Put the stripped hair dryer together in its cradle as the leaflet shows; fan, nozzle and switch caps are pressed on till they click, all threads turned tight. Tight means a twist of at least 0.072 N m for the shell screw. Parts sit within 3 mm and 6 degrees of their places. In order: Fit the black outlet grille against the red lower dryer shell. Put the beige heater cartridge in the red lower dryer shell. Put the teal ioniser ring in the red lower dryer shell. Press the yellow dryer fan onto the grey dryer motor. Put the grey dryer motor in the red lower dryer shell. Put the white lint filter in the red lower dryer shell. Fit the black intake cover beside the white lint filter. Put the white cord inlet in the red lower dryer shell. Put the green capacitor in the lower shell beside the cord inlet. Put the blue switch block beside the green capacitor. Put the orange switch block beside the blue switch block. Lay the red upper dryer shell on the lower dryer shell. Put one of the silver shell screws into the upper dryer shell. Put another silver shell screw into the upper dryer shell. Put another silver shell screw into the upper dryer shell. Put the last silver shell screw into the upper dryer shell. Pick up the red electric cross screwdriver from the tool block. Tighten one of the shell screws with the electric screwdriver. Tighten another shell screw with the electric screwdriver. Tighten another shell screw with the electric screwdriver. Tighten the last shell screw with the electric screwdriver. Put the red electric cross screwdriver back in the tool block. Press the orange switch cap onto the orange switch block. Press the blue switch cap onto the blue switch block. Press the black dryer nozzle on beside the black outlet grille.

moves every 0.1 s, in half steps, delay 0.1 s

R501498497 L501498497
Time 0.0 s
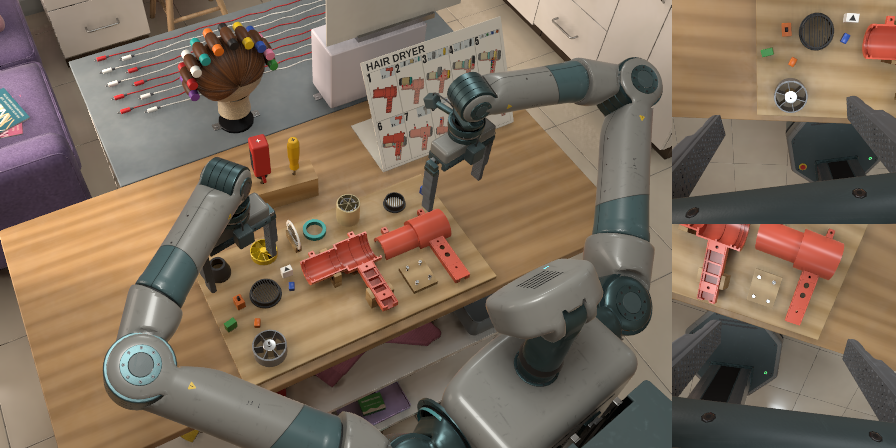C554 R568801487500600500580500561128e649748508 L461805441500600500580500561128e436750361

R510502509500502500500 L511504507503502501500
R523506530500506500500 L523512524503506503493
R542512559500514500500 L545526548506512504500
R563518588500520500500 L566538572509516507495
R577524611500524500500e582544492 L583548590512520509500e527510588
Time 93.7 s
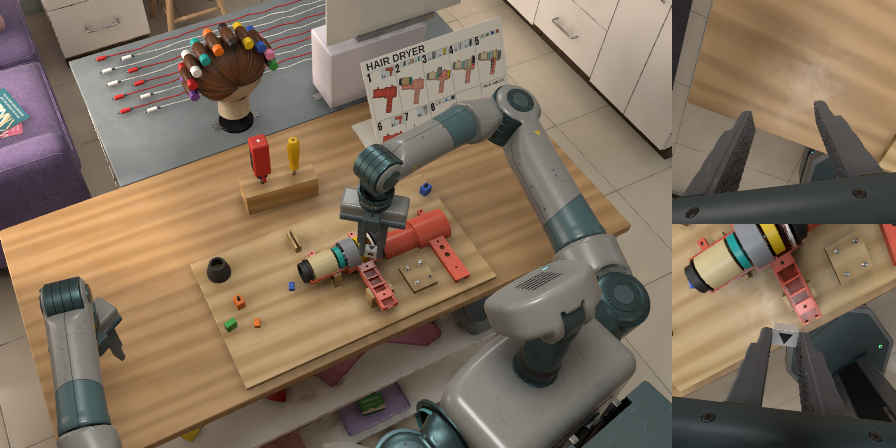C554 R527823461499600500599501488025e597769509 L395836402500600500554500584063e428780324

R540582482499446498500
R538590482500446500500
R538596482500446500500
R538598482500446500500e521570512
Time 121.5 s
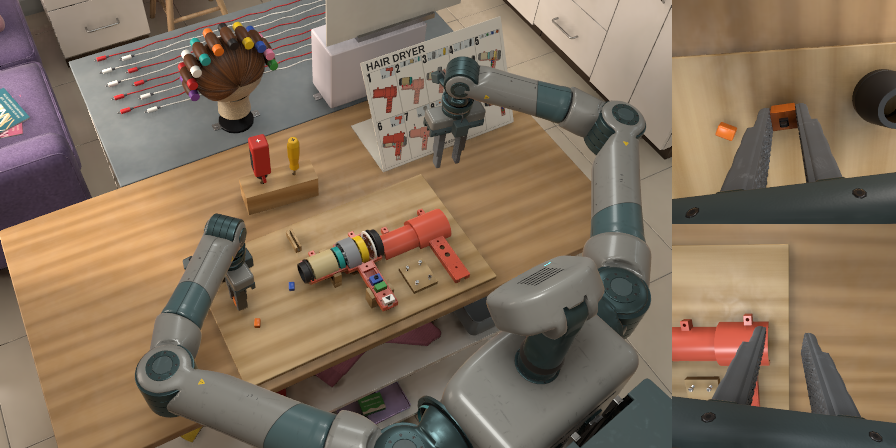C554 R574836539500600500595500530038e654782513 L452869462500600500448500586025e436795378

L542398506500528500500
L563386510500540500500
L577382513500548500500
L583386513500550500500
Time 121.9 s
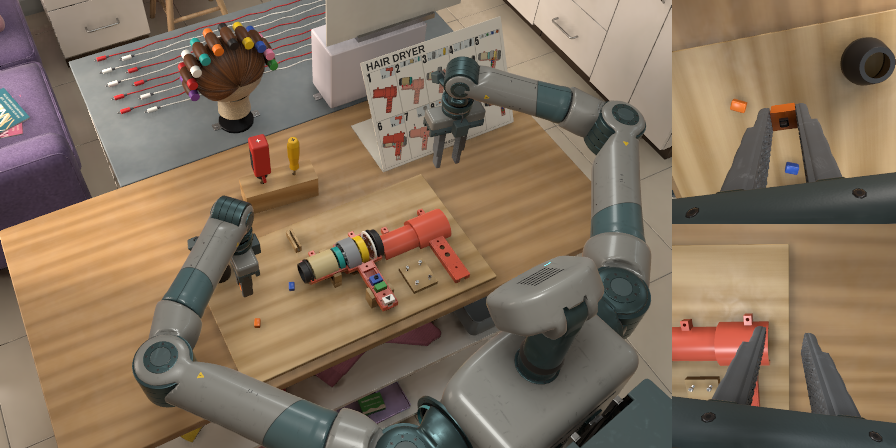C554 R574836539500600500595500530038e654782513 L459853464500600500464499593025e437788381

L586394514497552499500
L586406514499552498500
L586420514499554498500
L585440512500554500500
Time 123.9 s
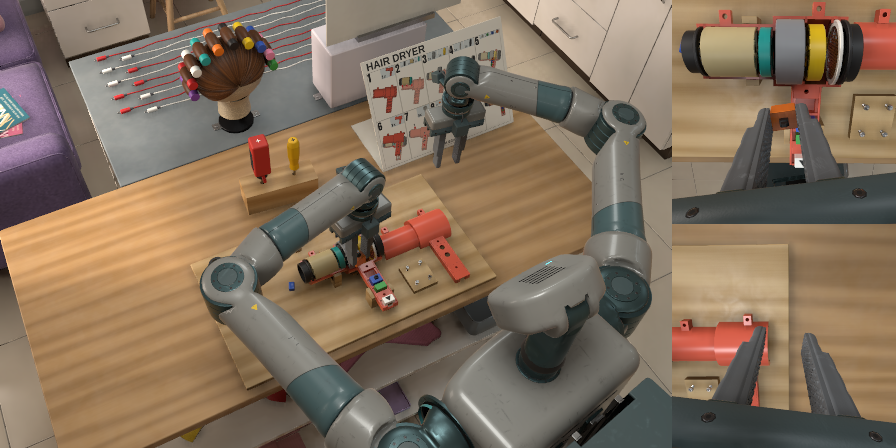C554 R574836539500600500595500530038e654782513 L523849476500600499585501553025e463785416

L533560503
L515542499
hold
hold
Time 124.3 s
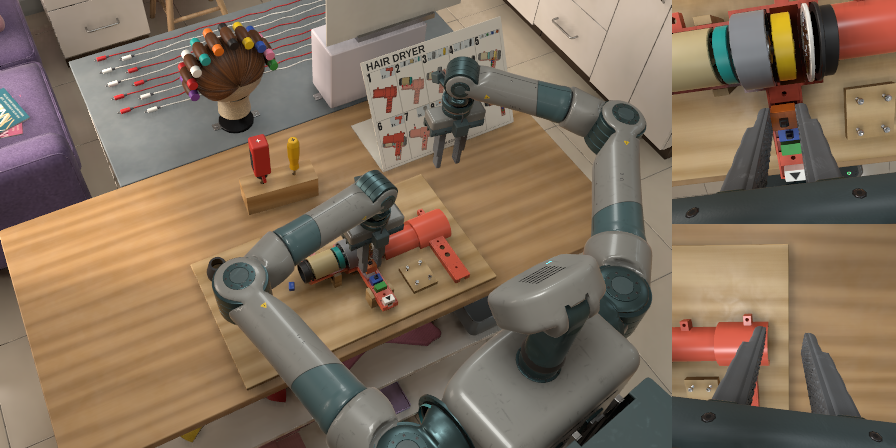C554 R574836539500600500595500530038e654782513 L527857477500600500589500545025e466790418

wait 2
L501498497
L503502497500502500500
L505506496
L505510496
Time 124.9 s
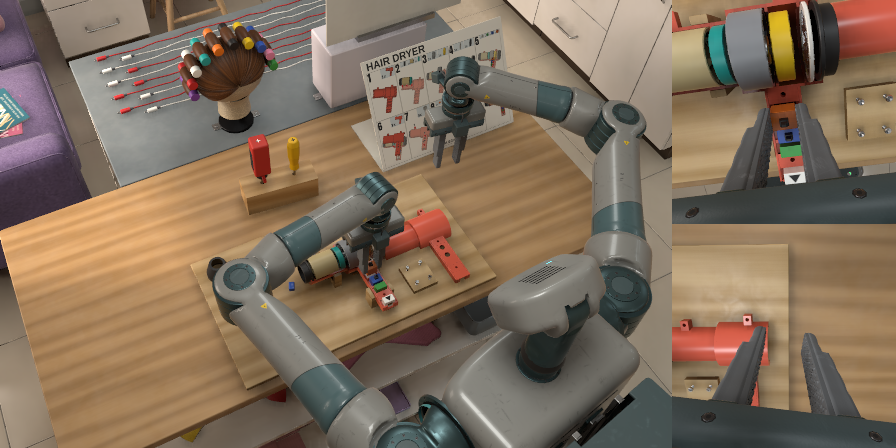C554 R574836539500600500595500530038e654782513 L528858477500600500589500545025e466790418

L503512497
L501514497
L499514498
L499514498
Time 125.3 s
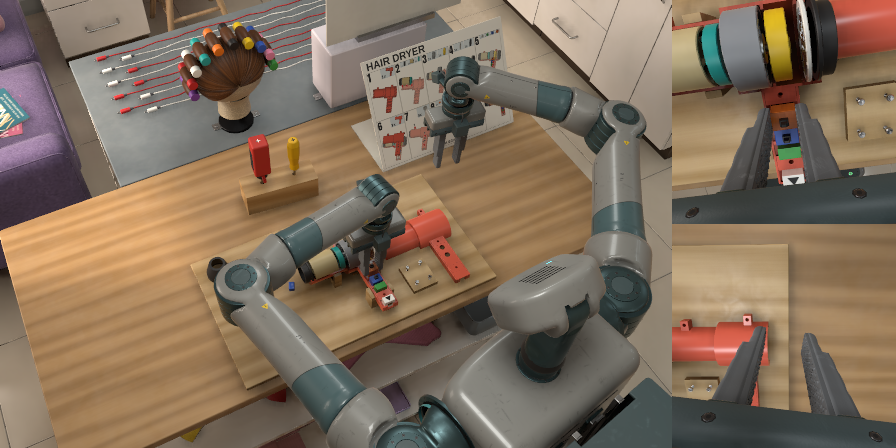C554 R574836539500600500595500530038e654782513 L528860477500600500590500544025e466791418

L499514496
hold
L499494498
hold
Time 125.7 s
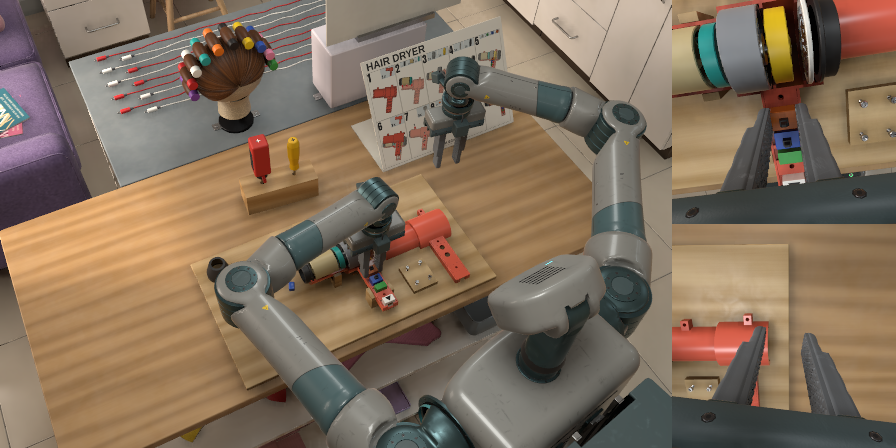C554 R574836539500600500595500530038e654782513 L528862477500600500590500544025e466793418

hold
hold
hold
hold
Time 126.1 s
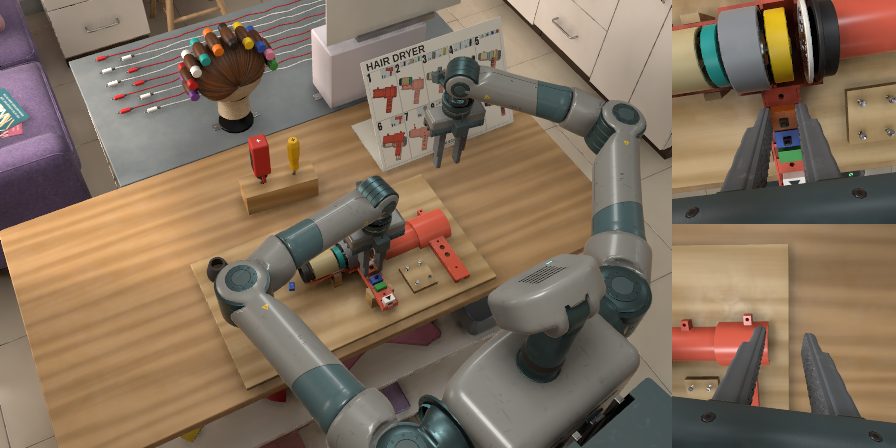C554 R574836539500600500595500530038e654782513 L528860477500600500590500544025e466792418

L501500496
L501502496
L502506493
L501508496
L501510496
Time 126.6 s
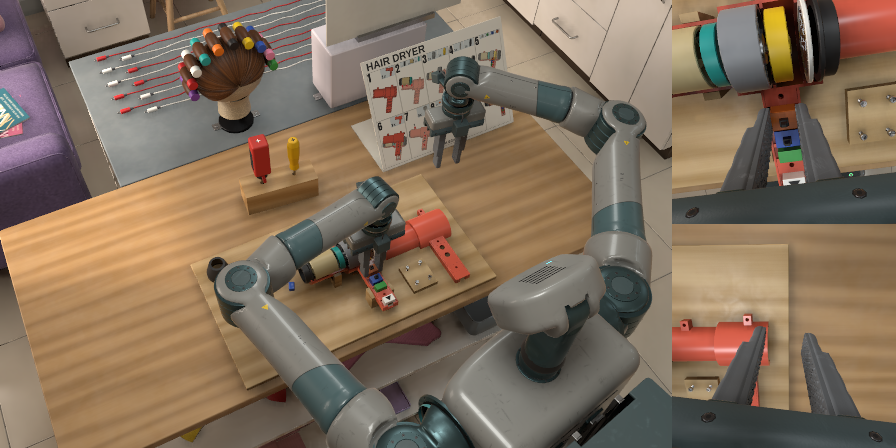C554 R574836539500600500595500530038e654782513 L528861476500600500590500544025e466792418

hold
hold
hold
hold
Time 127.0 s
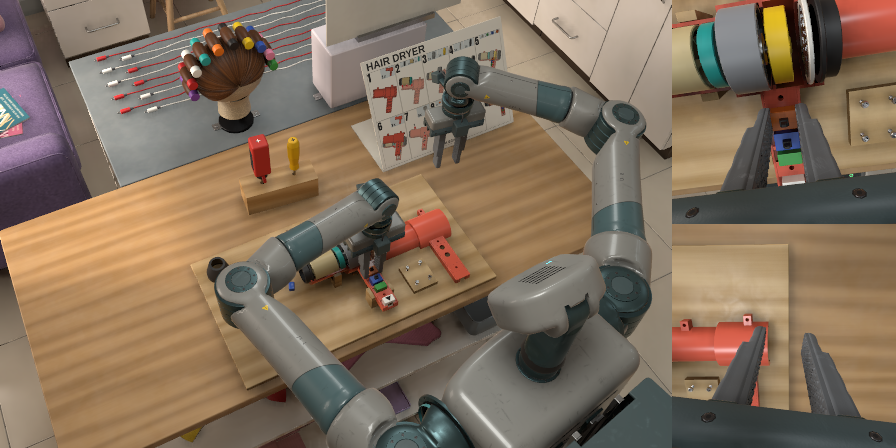C554 R574836539500600500595500530038e654782513 L528862476500600500590500544025e466793418

L501498496500500500513
hold
hold
hold
R501498496500500500503 L499498498
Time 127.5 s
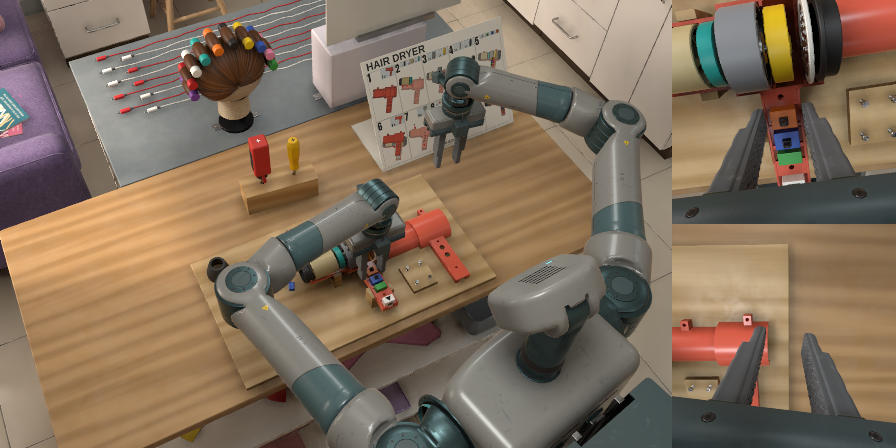C554 R574836539500600500595500530038e654782513 L528862476500600500590500544038e466793418

R499506479500498500500
R497516456500494500510 L499496498
R493532422500490500500 L499478496
R492546393500486500506 L494456494500498500500
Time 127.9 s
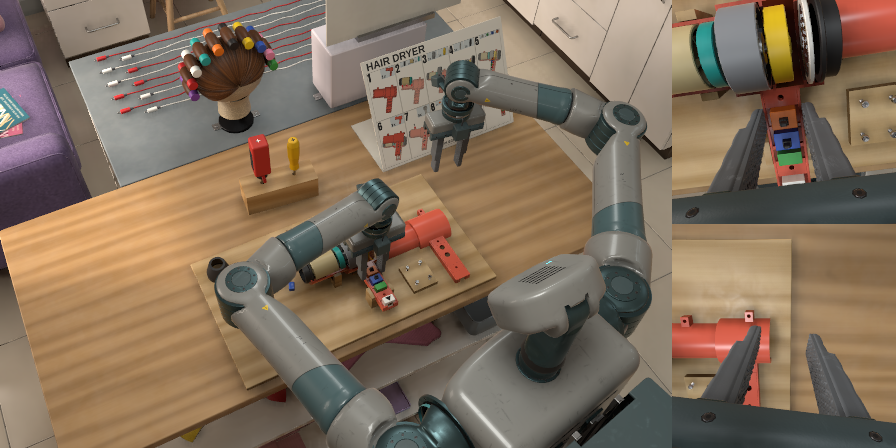C554 R574839534500600500595500532048e655783513 L528862476500600500590500544038e466793418

R491556372500484500500 L470442477502492499500
R489562360500484500506 L442438455500486500500
R489566362500484500500 L411444434500478500500
R489570368500484500500 L393454419500474500500
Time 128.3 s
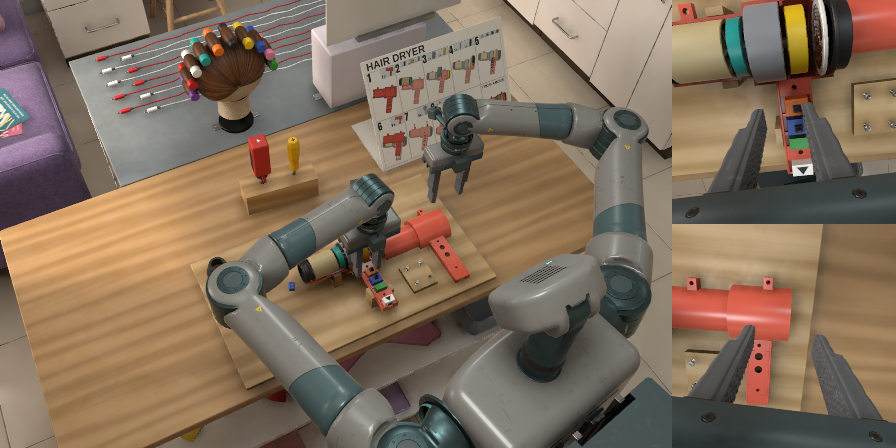C554 R572848515500600501592500540060e657788513 L522853472500600500587500549038e460788413

R492570399498488501500 L382460412500472500500
R496564436 L381464410500472500500
R499548468 L381464409500472500500
L381466409498472501500
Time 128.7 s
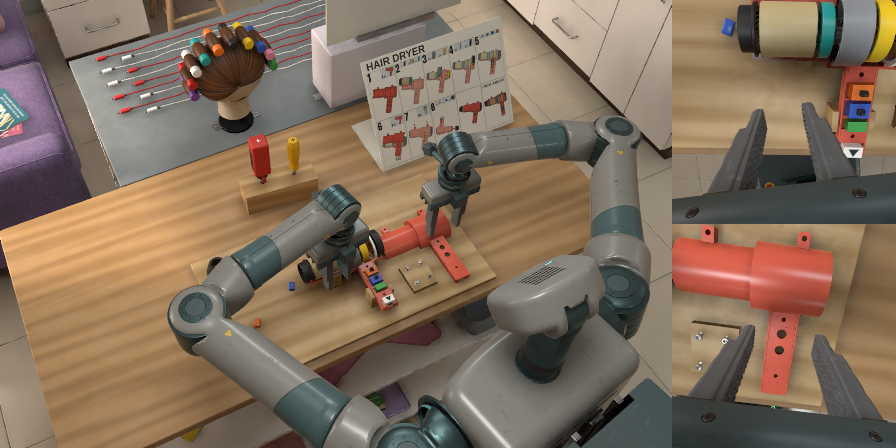C554 R571858503500600500590500545060e656793512 L504848459500600501579500561038e446785396

L379464409498472501500
L379464409498472501500
L379464409500470500500
L381464409500470500500
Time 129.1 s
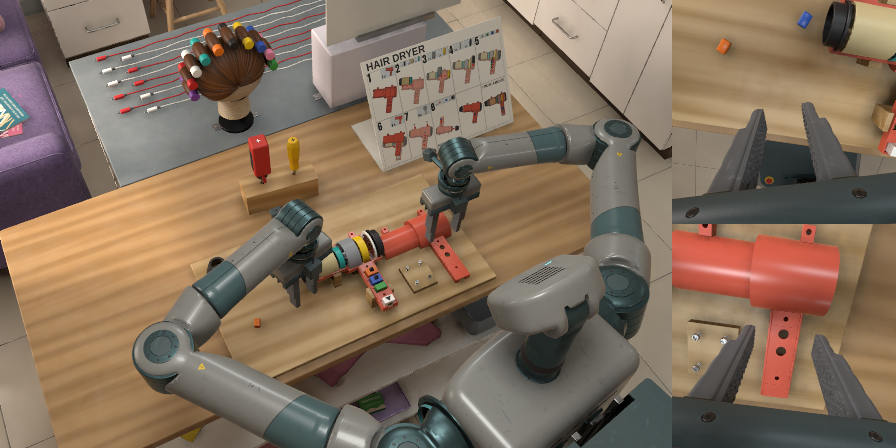C554 R571860502499600500590501545060e656794512 L486842445500600501569500572038e435782377

L383466410498472501500e459482372
L389468414497474499500e468482380
L406472427498478501500
L427478443500482500500
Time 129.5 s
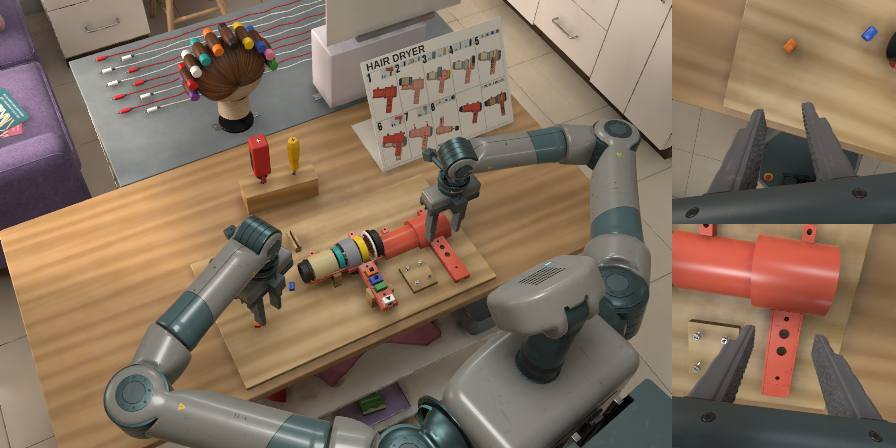C554 R571859502499600500590501545060e656794512 L468838433500600500558500581038e429780357

L453484464500488500500
hold
hold
hold
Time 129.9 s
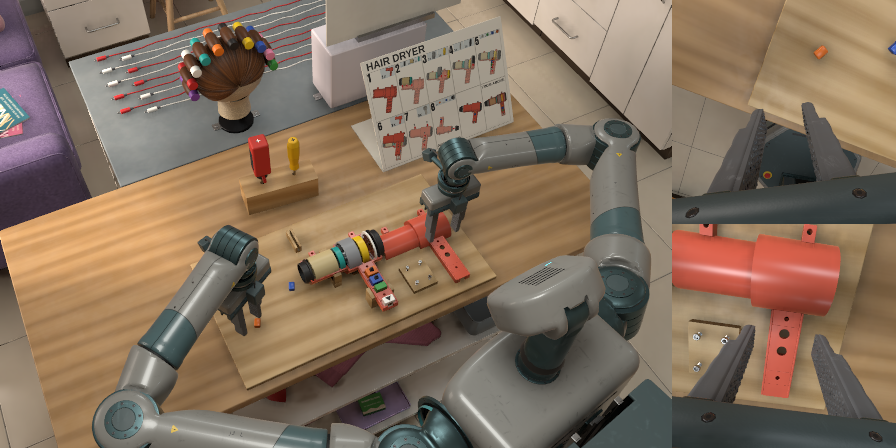C554 R571860502500600500590500545060e656794512 L463836428500600501554499584038e428779351

hold
R501516497
R504534499e497510499
R504550499
R503554501
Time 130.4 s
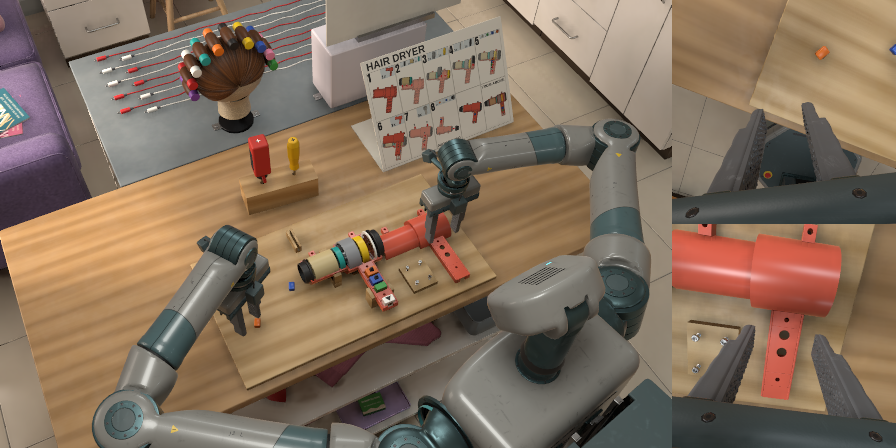C554 R571862502500600500590500545060e656795512 L462836428500600500554500584038e428779351

R502550499
R502546499
R501542497
R501536497
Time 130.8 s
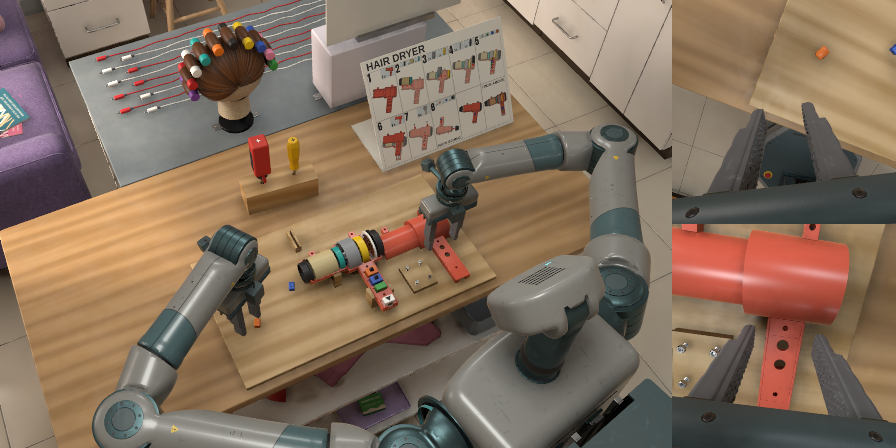C554 R572870502500600500590500545060e656799512 L462836428500600500554500584038e428779351

R501524497
R501514497
hold
hold
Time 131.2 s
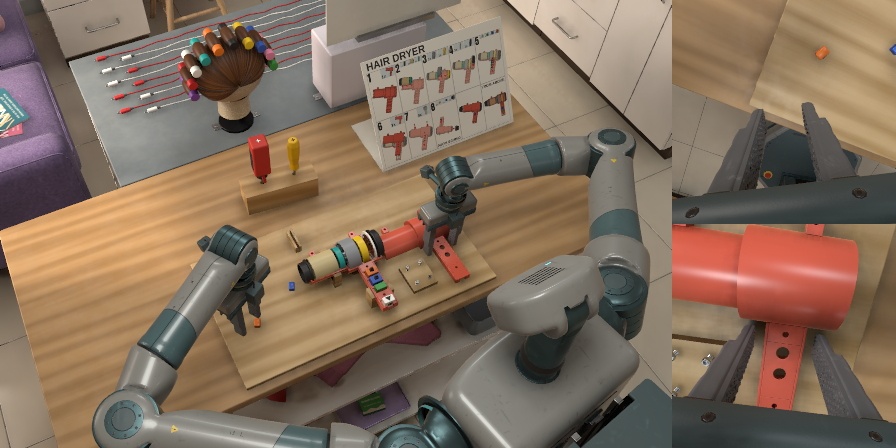C554 R572874502500600500589500545060e656800511 L462836428500600500554500584038e428779351

hold
R500498500502500499460
R500498500500500500460
R499498498500500500460
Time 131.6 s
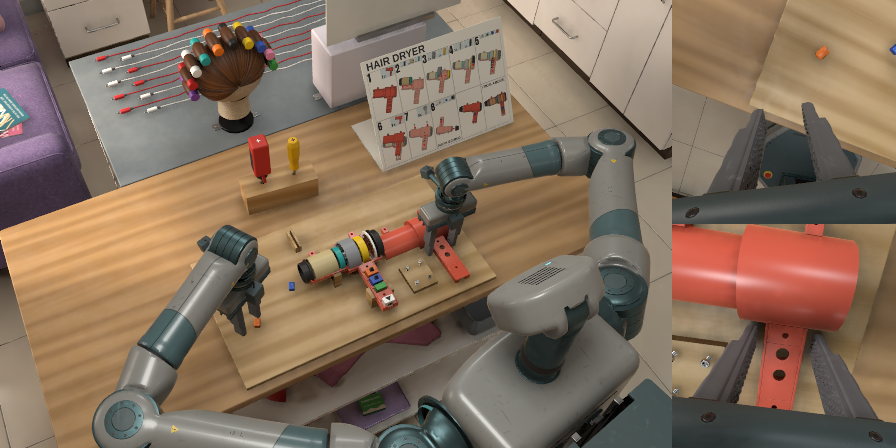C554 R571874502500600500589500545039e656800511 L462836428500600500554500584038e428779351

R501498497500500500490
R501498497500500500490
R501498497500500500490
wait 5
R502476499
R502452499
R500416500
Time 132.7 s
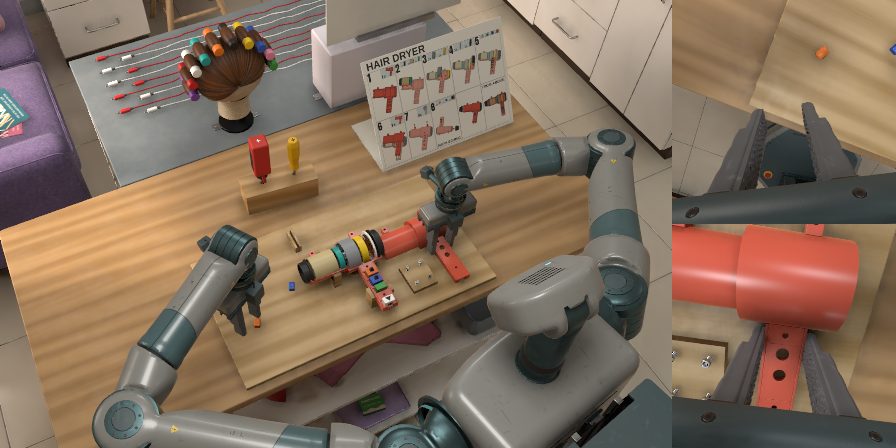C554 R572874502500600500590500545039e656799512 L462836428500600500554500584038e428779351

R499390498
R499370496
R495362493e480434509
R483362487
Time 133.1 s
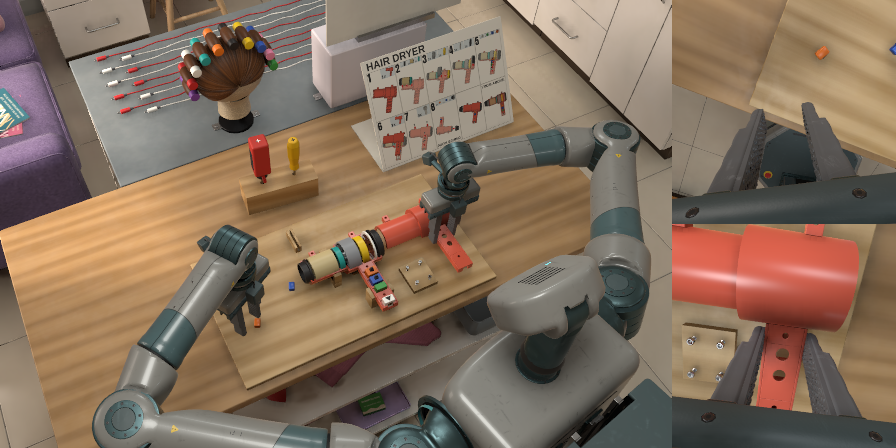C554 R571858503499600500590500545039e656792513 L462836428500600500554500584038e428779351

R464368477
R435392461
R411420447
R391454437
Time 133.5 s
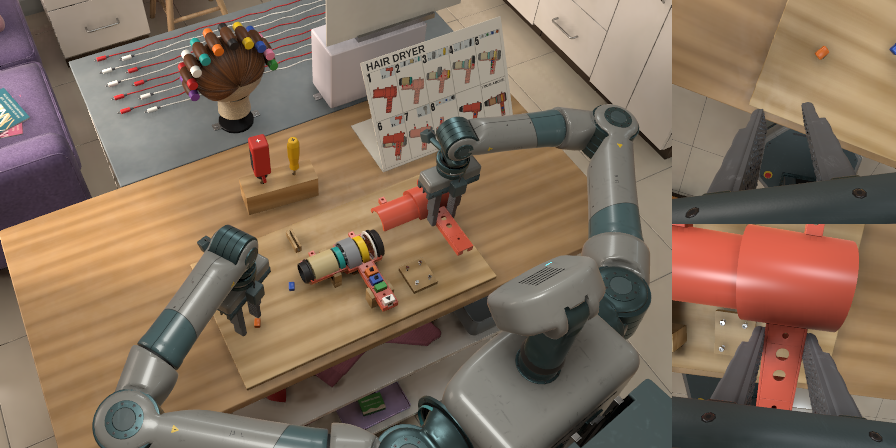C554 R565839499500600500590500544039e646783515 L463836428500600500554500584038e428779351

R382480431e359486510
R380504430e356496502
R382524429
R397550437
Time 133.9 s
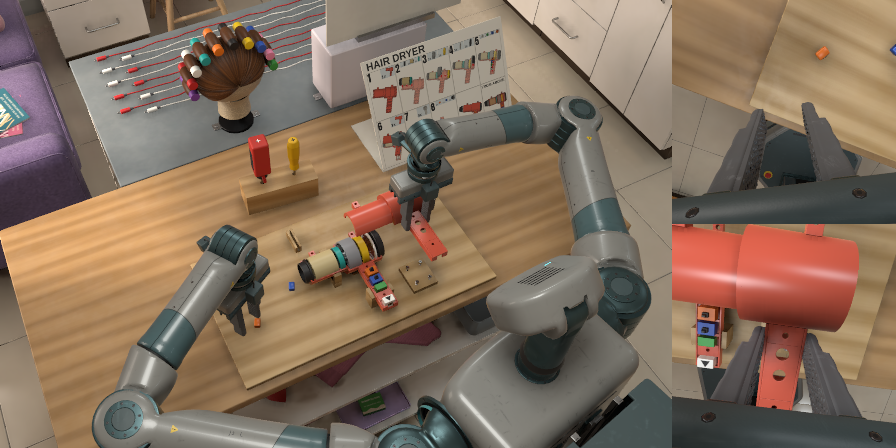C554 R548836489501600500590500544039e624781516 L462836428500600500554500584038e428779351

R414568448
R440570464
R464560477501500502500
R483538489
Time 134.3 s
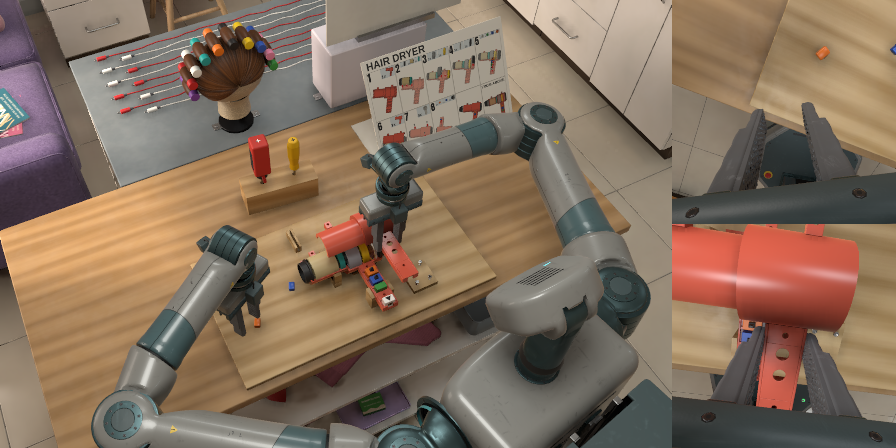C554 R535845482501600500590499544039e612787514 L462836428500600500554500584038e428779351

R494520494
hold
hold
hold
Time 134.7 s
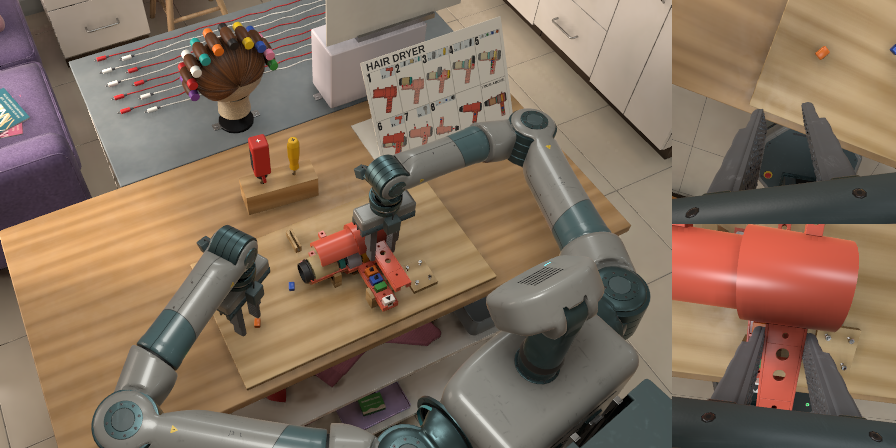C554 R533849481500600500590500544039e611789514 L462836428500600500554500584038e428779351

hold
hold
hold
R504498501
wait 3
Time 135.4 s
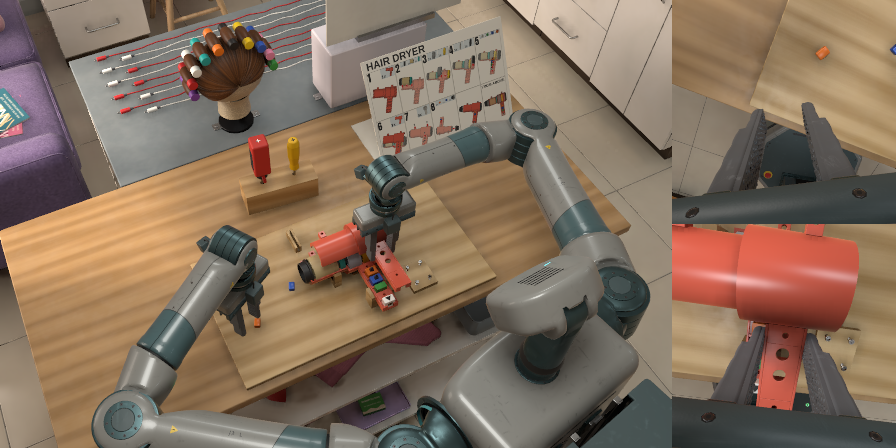C554 R533849481500600500590500545039e611789514 L462836428500600500554500584038e428779351

hold
R487500492
R472502487
R464510483
R467518484
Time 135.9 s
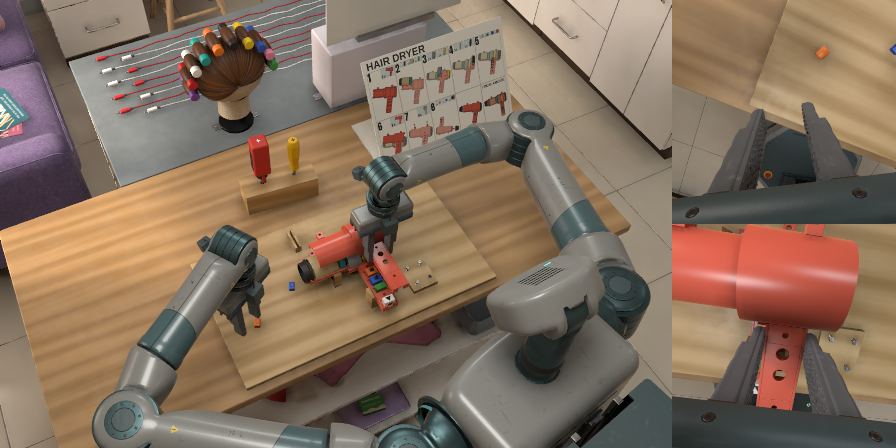C554 R530850480500600500590500545039e607789514 L462836428500600500554500584038e428779351

R479526488
R491526493
R499520496
hold
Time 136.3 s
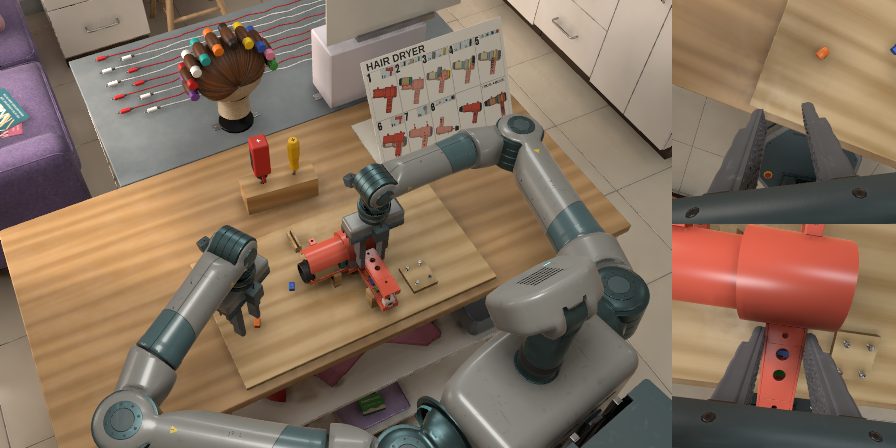C554 R527854479500600500590500544039e605792513 L462836428500600500554500584038e428779351

hold
hold
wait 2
R502502499499502503500
R500506500
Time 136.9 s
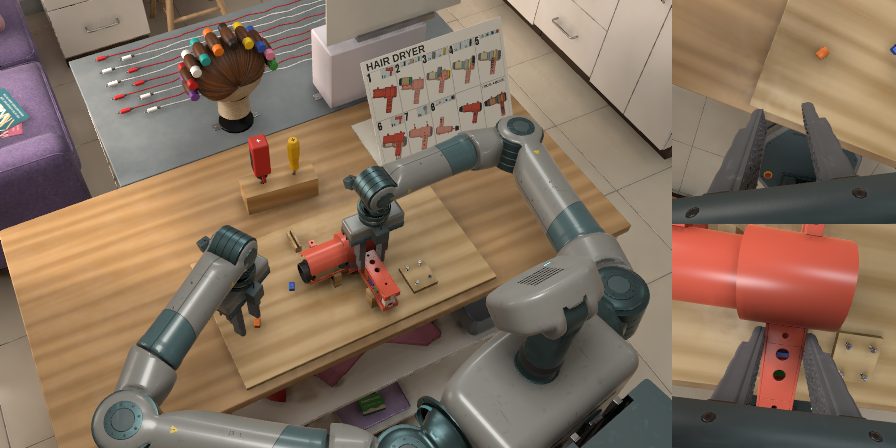C554 R527855478500600500590500545039e605792513 L462836428500600500554500584038e428779351

R500510500
R502512499
R502512499
R502512499
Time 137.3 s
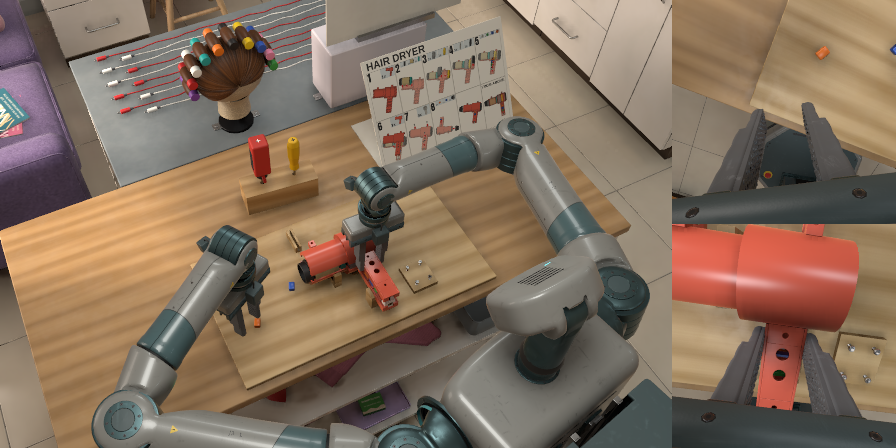C554 R527856478499600500590501544039e605794513 L462836428500600500554500584038e428779351

R502512499
R502514499
R503514497
R503514497
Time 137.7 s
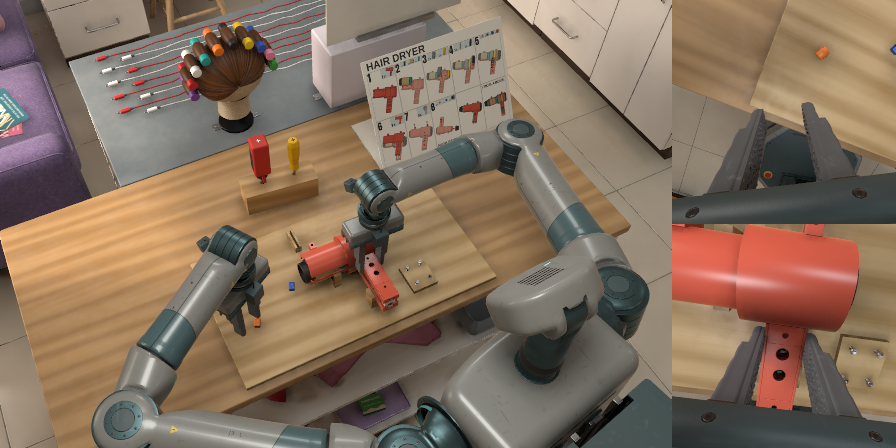C554 R527859479499600500590501544039e606795513 L462836428500600500554500584038e428779351

R502512499
R502498499
hold
hold
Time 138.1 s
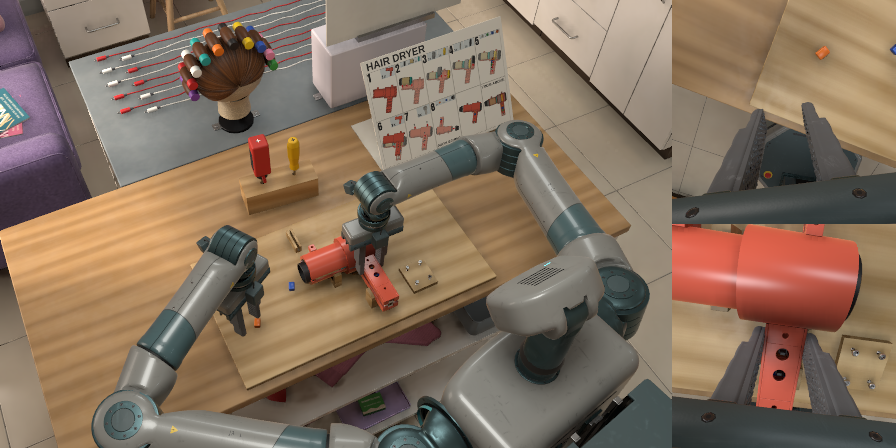C554 R527860478500600499590501544039e605796512 L462836428500600500554500584038e428779351

hold
hold
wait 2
R502496499
R500494500
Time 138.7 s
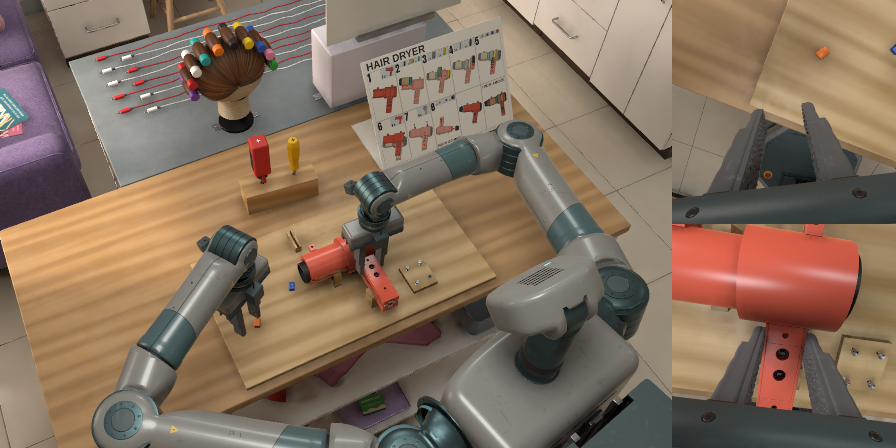C554 R527859478499600499590501544039e605795513 L462836428500600500554500584038e428779351

R500494500500498500500
hold
R502498499
R502504499
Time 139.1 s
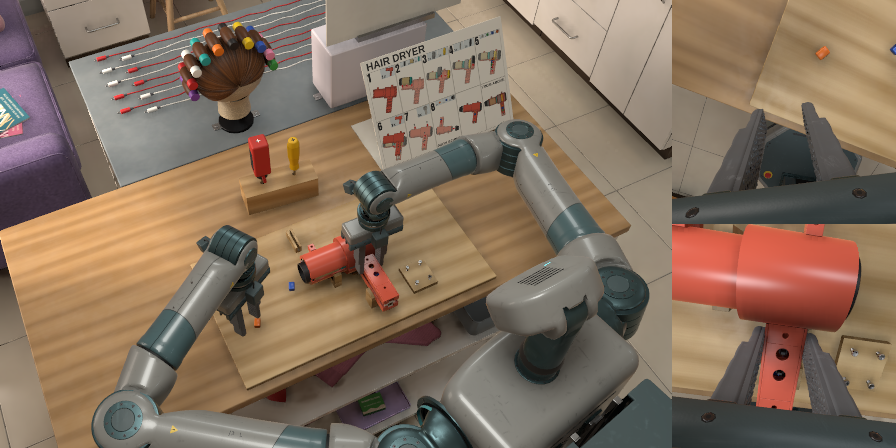C554 R527859478499600499590501545039e605795512 L462836428500600500554500584038e428779351

R502508499
R502512499
R502514499
R502498499
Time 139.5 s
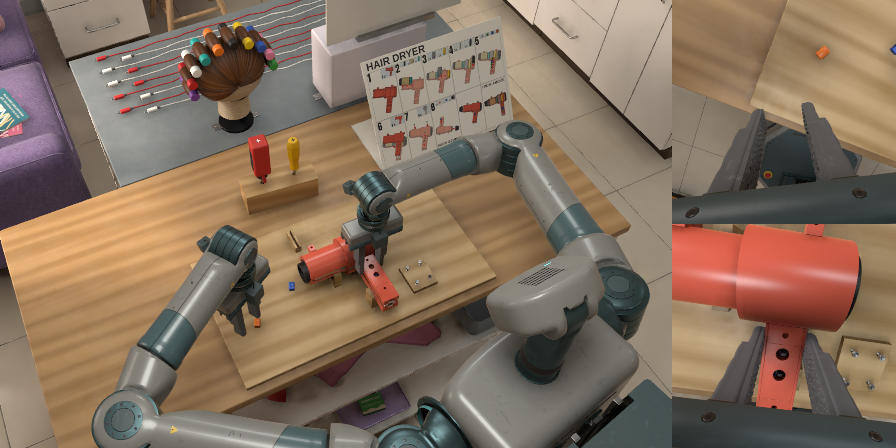C554 R527859478500600499589501545039e605796512 L462836428500600500554500584038e428779351

hold
hold
hold
hold
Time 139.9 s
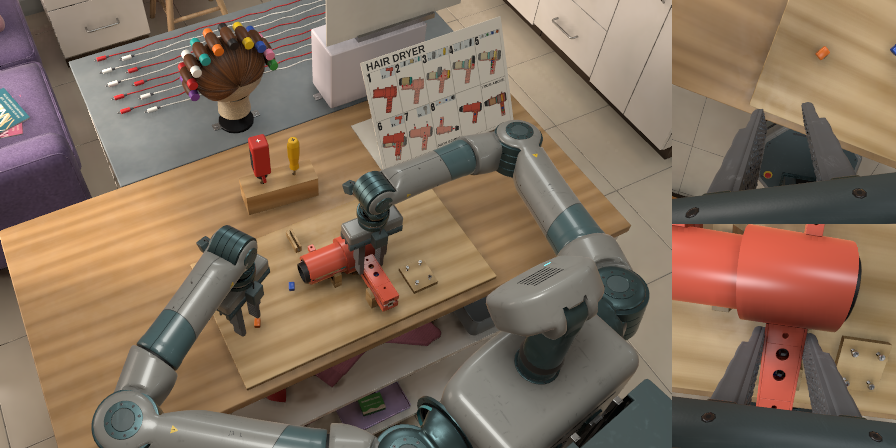C554 R527859479500600499590501545039e605795512 L462836428500600500554500584038e428779351

hold
hold
R504496499
R506494498502502499500
